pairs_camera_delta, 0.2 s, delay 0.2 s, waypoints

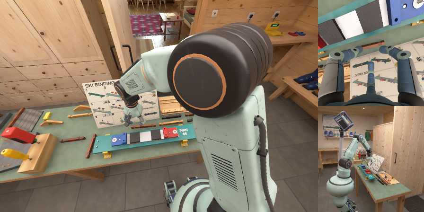R -127 82 630, 0 63 78, -78 -49 39, 46, tips 0 -31 147, 27 16 146, -27 16 147. Base. Head -9 52. Camera 678, 0 -62 -78

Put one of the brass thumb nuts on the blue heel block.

position x=+86 y=-48 z=+40 rotation rx=+0.1 ry=-1.1 rz=-1.6 grip=+1 thumb thumb_x=+0 thumb_y=-1 thumb_z=+0 index index_x=+0 index_y=+0 index_z=+0 middle middle_x=+0 middle_y=+0 middle_z=+0 | base forward=+1 left=+0 turn_left=+0.0
